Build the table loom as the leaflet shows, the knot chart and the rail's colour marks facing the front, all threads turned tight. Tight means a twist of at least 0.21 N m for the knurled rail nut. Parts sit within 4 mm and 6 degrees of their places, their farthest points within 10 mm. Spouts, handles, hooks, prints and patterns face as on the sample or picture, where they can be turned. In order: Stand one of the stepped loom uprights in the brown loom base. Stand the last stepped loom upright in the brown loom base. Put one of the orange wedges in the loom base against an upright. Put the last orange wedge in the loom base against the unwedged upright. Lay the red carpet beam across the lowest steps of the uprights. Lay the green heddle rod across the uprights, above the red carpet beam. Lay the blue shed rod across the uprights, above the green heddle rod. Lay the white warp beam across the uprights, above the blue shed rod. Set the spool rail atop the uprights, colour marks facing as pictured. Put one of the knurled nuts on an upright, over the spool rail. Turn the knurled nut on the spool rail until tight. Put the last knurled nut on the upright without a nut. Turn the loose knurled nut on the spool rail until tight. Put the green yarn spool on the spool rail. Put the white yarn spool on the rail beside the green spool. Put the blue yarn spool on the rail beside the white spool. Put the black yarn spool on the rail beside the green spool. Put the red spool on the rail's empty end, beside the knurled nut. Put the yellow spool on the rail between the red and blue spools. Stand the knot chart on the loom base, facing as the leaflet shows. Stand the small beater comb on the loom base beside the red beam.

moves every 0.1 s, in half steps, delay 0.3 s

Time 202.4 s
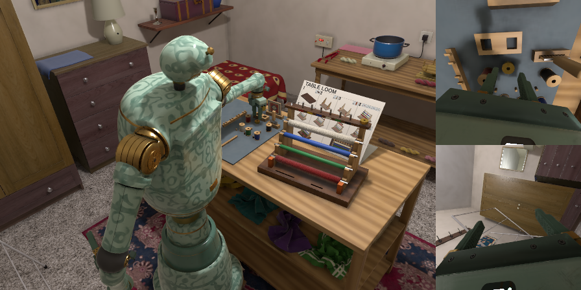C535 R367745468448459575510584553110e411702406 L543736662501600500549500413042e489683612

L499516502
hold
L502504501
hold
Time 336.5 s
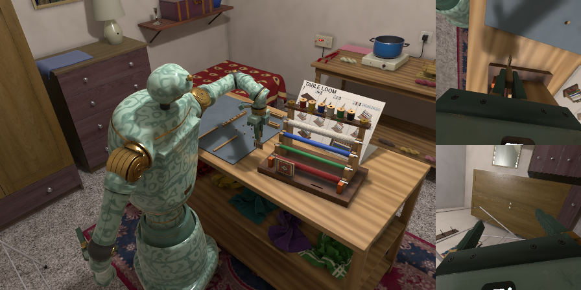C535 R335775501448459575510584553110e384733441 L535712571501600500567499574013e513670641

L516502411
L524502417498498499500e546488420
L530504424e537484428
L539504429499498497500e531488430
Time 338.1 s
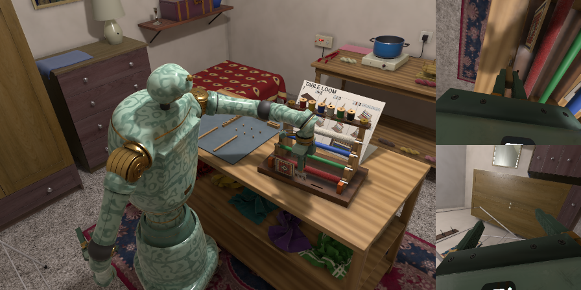C535 R335775501448459575509584553110e384733441 L575715516500600500562500578013e544683579

L536524507
hold
L506508506
hold
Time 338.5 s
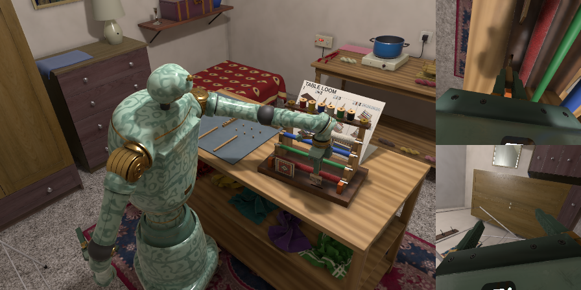C535 R335775501448459575509584553110e384733441 L589719515500600500562500579013e543683568

hold
L502502501
hold
L497506501495500494500
L494512505490500486500
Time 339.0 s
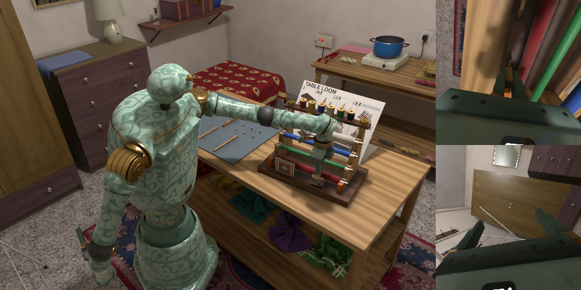C535 R335775501448459575510584553110e384733441 L591720516501600500562500579013e543684568

L491516508485500483500
L491516508485500483500
L494516505491500489500
L497516503
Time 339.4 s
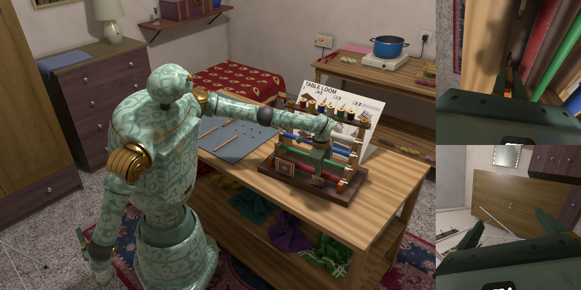C535 R335775501448459575510584553110e384733441 L590721516506600497562499579013e543687572

L497514501
L499514502505500506500
L503510499507500511500
L504508495509500511500
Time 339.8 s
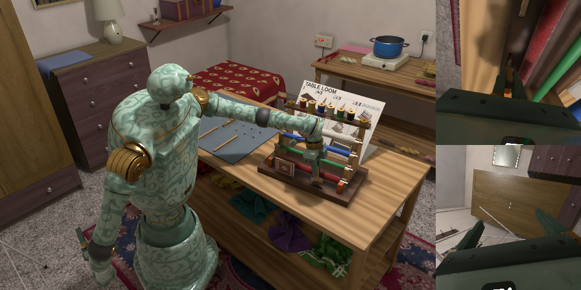C535 R335775501448459575510584553110e384733441 L589724518514598490562499579013e541692579

L503508497506500506500
L503504499503500503500
hold
hold
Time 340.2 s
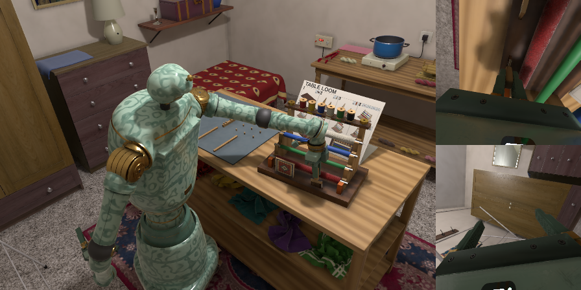C535 R335775501448459575509584553110e384733441 L589726517508599494562500579013e542691575

hold
L503508497505500506500
L508514494509500511500
L506520494508500509500
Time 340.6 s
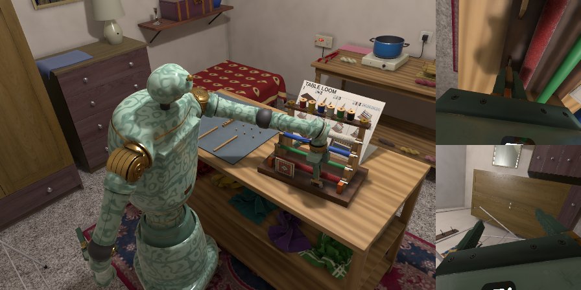C535 R335775501448459575509584553110e384733441 L590726517507600495562500579013e542690574

L503520499505500504500
L499514502
hold
hold
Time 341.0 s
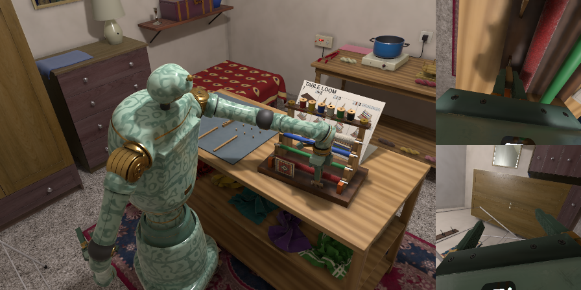C535 R335775501448459575509584553110e384733441 L591729516501600500562500579013e542689568

L500504500499500502510
L500504500499500502504
L500504500500500500500
hold
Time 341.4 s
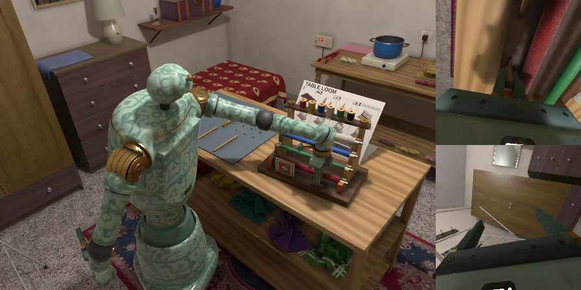C535 R335775501448459575510584553110e384733441 L591730516501600501562499579013e542689568

hold
hold
hold
hold
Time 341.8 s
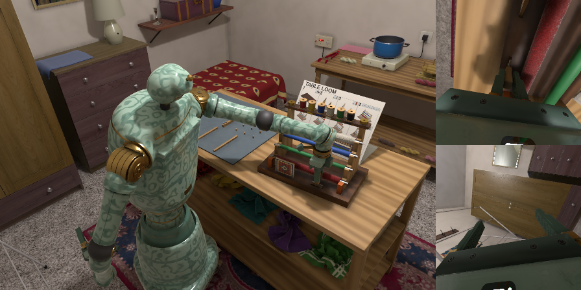C535 R335775501448459575510584553110e384733441 L591730516500600501562499579017e542689568

L500480500
L501458498
L501442498
L501442498498498499500
